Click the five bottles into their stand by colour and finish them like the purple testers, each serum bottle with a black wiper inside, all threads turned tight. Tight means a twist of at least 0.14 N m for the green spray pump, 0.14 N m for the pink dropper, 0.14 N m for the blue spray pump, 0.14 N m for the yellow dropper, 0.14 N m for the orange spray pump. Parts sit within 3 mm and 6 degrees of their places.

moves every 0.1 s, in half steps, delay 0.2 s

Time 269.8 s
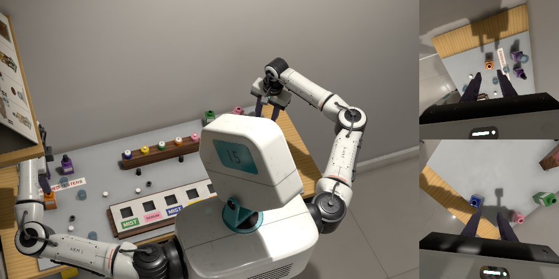C553 R578907573500600500416500554047e628836517 L402897494502600500480500598046e414848423

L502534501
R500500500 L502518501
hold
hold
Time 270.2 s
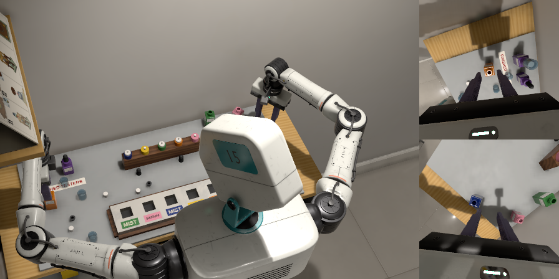C553 R578907573500600500416500554047e628836517 L402907494500600500480500598046e414852421

hold
R508496488500508500500
R515490471500516500500
R524488457500522500500
R528492452500524500500
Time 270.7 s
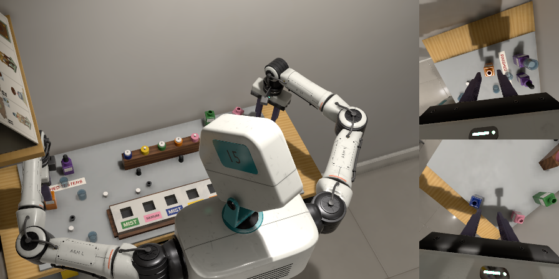C553 R579907572500600500417500556047e629835516 L402907494500600500480500598046e414852421

R523500461500520500500
R514506475498512499500
R505510489498506499500
R503508497
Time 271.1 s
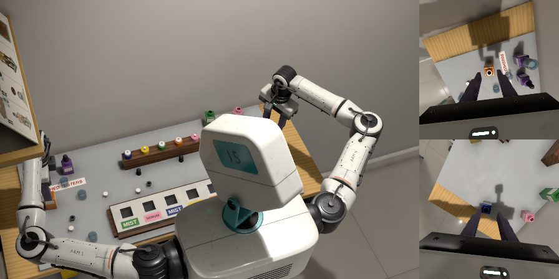C553 R584905562500600501428499569047e640835511 L402907494500600500480500598046e414852421

R502504501
R500502500
hold
hold
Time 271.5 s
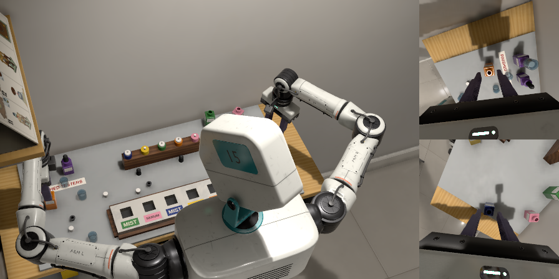C553 R585907561500600500430500571047e641835511 L402907494500600500480500598046e414852421

hold
R500514500
R500530500
R500546500500502500500
R500552500
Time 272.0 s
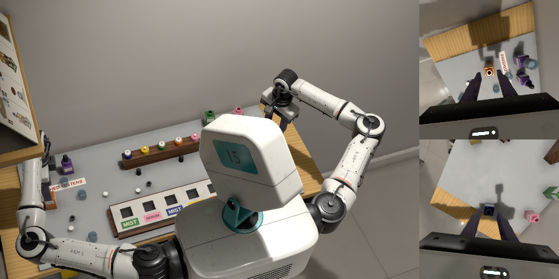C553 R585908561500600500429500571047e641836511 L402907494500600500480500598046e414852421

R500544500
R500528500500500500476
R500516500
R500508500
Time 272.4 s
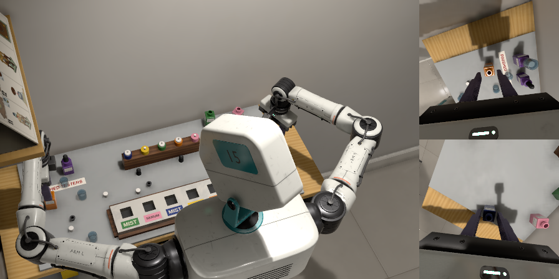C553 R585918561500600500430500572047e640840511 L402907494500600500480500598046e414852421

R500504500
hold
hold
hold
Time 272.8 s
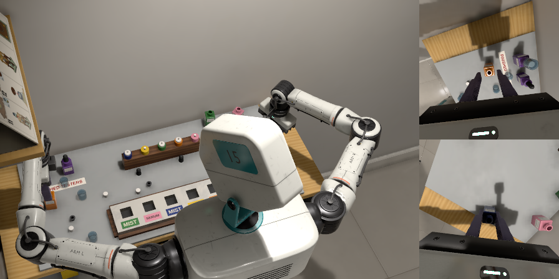C553 R585921561500600500430500572032e640841511 L402907494500600500480500598046e414852421

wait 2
R497486497
R490470493
R467464477500504500500
R443468461500508500500e485480508 Le500498500
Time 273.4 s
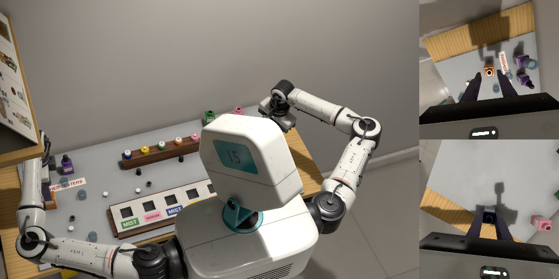C553 R584919560500600500430500571031e640840511 L402907494500600500480500598046e414852421

R428474448500510500500
R419478443500512500500
R418482441499512502500
R418486441499512502500
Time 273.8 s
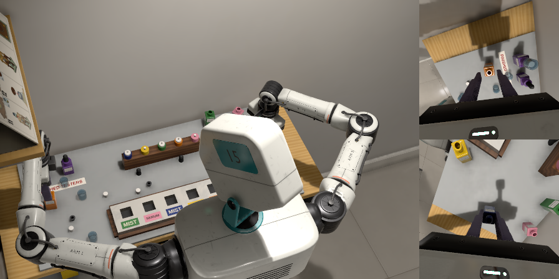C553 R572912551500600500435500576031e637837513 L402907494500600500480500598046e414852421

R416488440500512500500
R416490440500512500500
R416492440497510501500e436490518
R416494440497512501500
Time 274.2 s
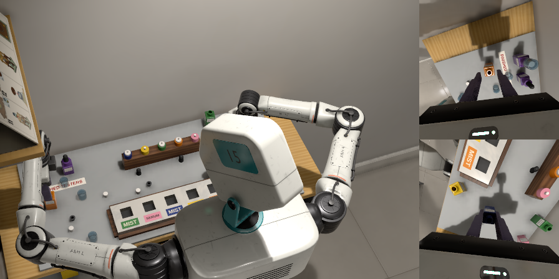C553 R553909538501600501442500581031e627836517 L402907494500600500480500598046e414852421

R415494442499512502500
R415496442499512502500
R416496440500512500500
R416498440500512500500
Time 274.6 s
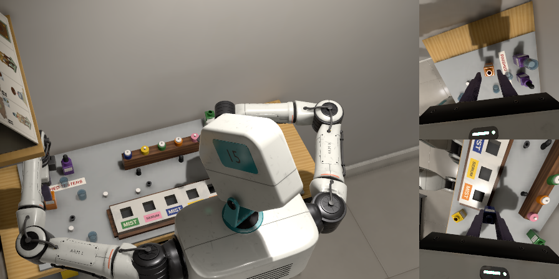C553 R534908525500600500449500586031e611834521 L402907494500600500480500598046e414852421

R416500440499512502500
R418502441499512502500
R420504441501510503500
R423506444501510503500
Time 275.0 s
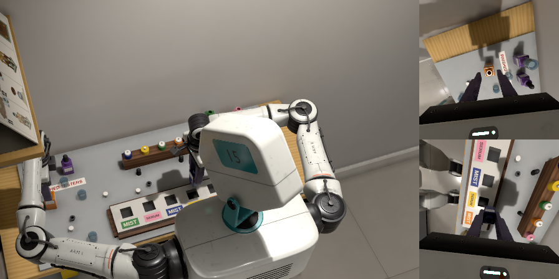C553 R516908511500600500458500591031e592834521 L402907494500600500480500598046e414852421

R438510457500508500500
R458512472500506500500e455500484
R478510485
R490506493
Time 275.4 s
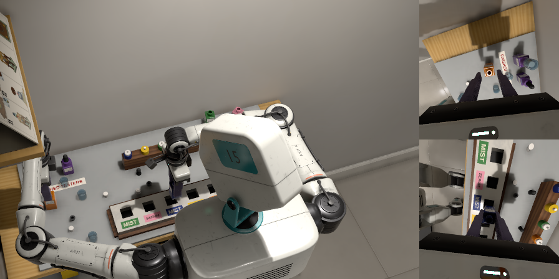C553 R501910501501600500464500593031e575835516 L402907494500600500480500598046e414852421

R496504499
hold
R500502500
hold
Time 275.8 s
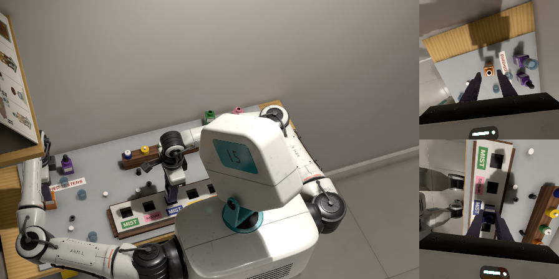C553 R498911499500600500465500594032e571835515 L402907494500600500480500598046e414852421

hold
hold
R500510500
R501524498
R499528497
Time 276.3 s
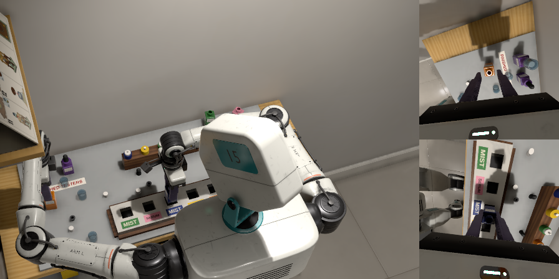C553 R498911499500600500465500594033e571836515 L402907494500600500480500598046e414852421

R501528498
R500526500
R500524500
R501524498
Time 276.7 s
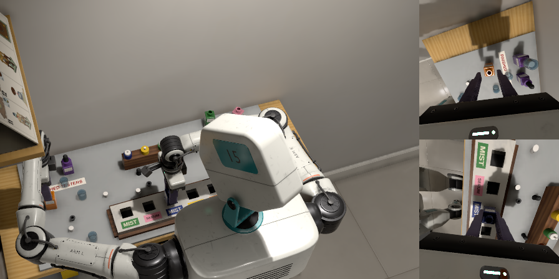C553 R498917499500600500465500594033e571839515 L402907494500600500480500598046e414852421

R501530498
R501532498
hold
hold
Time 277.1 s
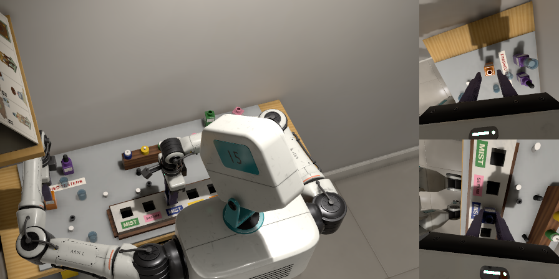C553 R498918499500600501465499594033e570839515 L402907494500600500480499598046e414852421

R500518500
R500506500
R500500500
R500496500
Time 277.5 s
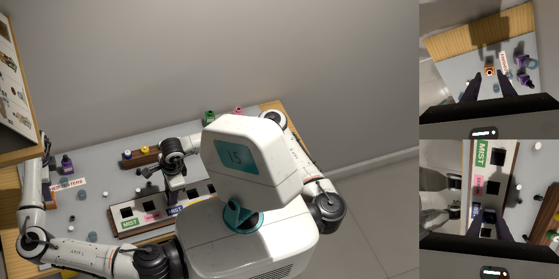C553 R498919499500600500465500594033e571840515 L402907494500600500480500598046e414852421

R500494500
hold
hold
R500498500500500500510
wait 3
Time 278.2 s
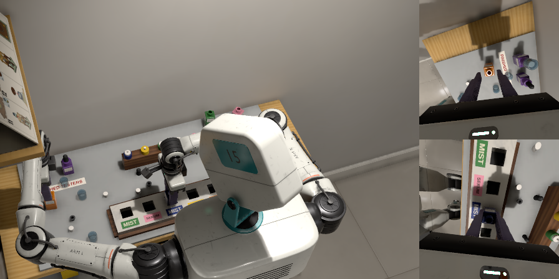C553 R498919499500600500465500594033e571839515 L402907494500600500480500598046e414852421

R500500500
hold
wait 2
R501482498
R503460499
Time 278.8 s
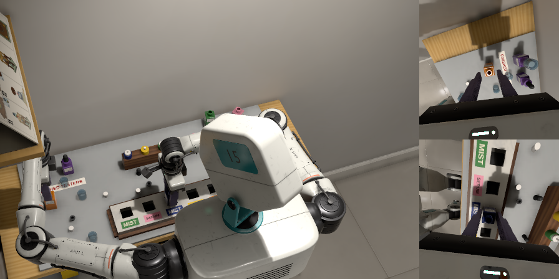C553 R498918499500600500465500594043e571839515 L402907494500600500480500598046e414852421

R506448502500502500500
R515448505500506500504
R546458508500516500500
R576470511498528499500
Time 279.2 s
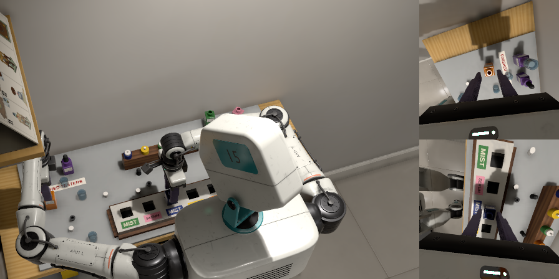C553 R499911499500600500466500594043e572836515 L402907494500600500480500598046e414852421

R594482515498534499500
R602492517500534500500
R603500518500536500500
R603504518498536499500
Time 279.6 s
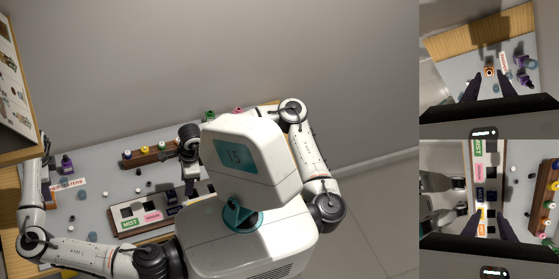C553 R514904501500600500484500599047e587831520 L402907494500600500480500598046e414852421

R603506518499536497500
R604510516499536497500e605498487
R602516515499536497500
R596520515501534498500
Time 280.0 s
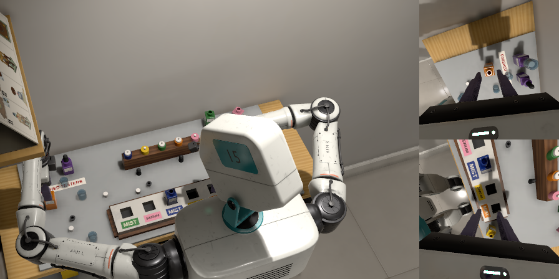C553 R536904505499600500511500599047e611831521 L402907494500600500480500598046e414852421

R574522513501526498500
R550520509499516497500
R528516505499510497500
R512512502
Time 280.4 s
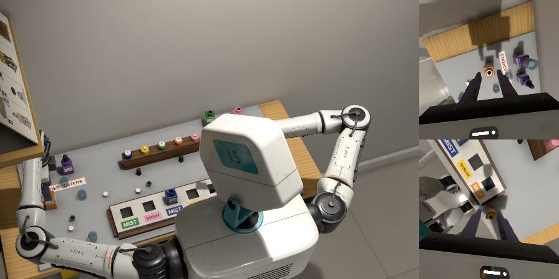C553 R557908508499600500535500594047e632833515 L402907494500600500480500598046e414852421

R504508501
hold
hold
hold
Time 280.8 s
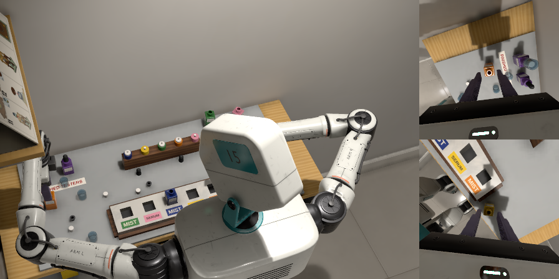C553 R561911509500600500539500592047e635835514 L402907494500600500480500598046e414852421

R501520498
R501540498
R501546498
R500542500502500501476
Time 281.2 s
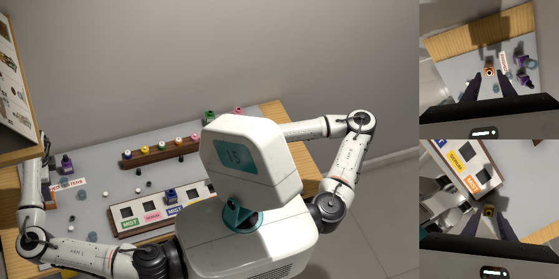C553 R561914509500600500539500592047e635835514 L402907494500600500480500598046e414852421

R500528500
R500514500
R500506500
hold
